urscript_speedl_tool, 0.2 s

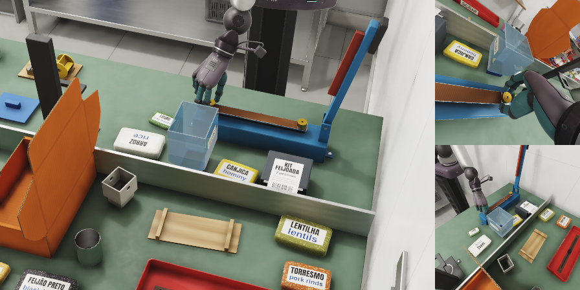R 24 1133 1289, -2 100 -1, -63 -2 -78, 29, tips 15 24 124, 24 69 125, 6 69 125, -10 40 65, -22 39 59. Base. Camera 2055, 3 71 70, 100 -4 0

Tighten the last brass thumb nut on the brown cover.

speedl(in_tool([-0.002, 0.002, 0.002, 0.00, 0.07, -1.29]), a=5)
rq_move(176)
set_thumb([0.000, 0.000, 0.000])
set_index([-0.005, 0.000, 0.000])
set_middle([0.000, 0.000, 0.000])
set_ring([0.000, 0.000, 0.000])
set_little([0.000, 0.000, 0.000])
set_base([0.000, 0.000, 0.00])
